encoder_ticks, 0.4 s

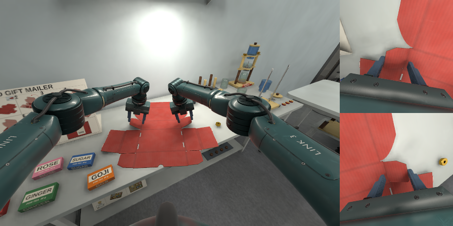R joints 86 -2 -99 33 80 -85 35, 636 -94 45, 12 -26 -96, 3 -97 26, 61. L joints 89 8 -104 40 87 -86 35, 629 168 45, 3 25 -97, 4 -97 -25, 62. Torso joints 293. Base. Camera 116 -2 475, 80 -1 -60, -2 -100 0
3030,2022,919,2426,2953,1078,2444,61,3057,2140,863,2506,3036,1071,2447,62,293,0,0,2048

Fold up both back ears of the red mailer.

3027,2025,925,2431,2952,1083,2449,60,3053,2145,868,2514,3035,1076,2451,60,292,0,0,2048
